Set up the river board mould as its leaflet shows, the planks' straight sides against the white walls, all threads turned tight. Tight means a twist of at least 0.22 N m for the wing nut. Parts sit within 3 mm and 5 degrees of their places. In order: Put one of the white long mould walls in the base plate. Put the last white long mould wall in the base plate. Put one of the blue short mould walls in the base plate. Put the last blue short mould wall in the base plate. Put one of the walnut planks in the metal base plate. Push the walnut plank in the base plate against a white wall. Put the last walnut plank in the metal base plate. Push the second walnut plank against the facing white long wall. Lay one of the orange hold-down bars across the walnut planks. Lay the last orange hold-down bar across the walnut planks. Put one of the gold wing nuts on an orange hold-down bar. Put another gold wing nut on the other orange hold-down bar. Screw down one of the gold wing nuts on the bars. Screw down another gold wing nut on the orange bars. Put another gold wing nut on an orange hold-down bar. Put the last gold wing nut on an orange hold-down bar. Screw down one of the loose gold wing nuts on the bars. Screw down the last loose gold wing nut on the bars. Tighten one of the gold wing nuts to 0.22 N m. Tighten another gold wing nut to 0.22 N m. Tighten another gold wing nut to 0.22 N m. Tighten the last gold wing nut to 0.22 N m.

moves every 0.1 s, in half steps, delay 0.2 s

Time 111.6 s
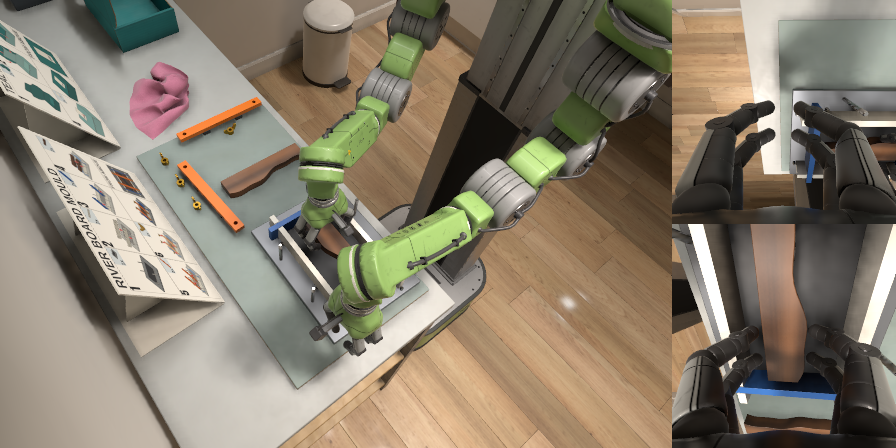C558 R508728384511599508421513440055t518465647i518536647m482535646r482465646e539685447 L520712322500600500442500581020t519518647i518482647m482482646r482517646e580664368

R503488503517500477500
R510494506510500485500
R517502511505500494500
R522506514
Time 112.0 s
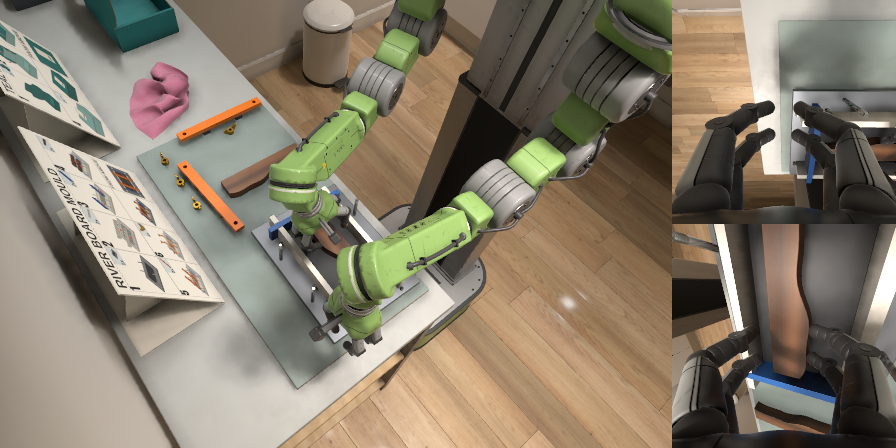C558 R508725384527594521425534443056t518464647i518536647m482536646r482464646e531670437 L520712322500600500441500581020t519518647i518482647m482482646r482517646e580664368

R525506514
R526502512
R525500511i500499500
R521500510
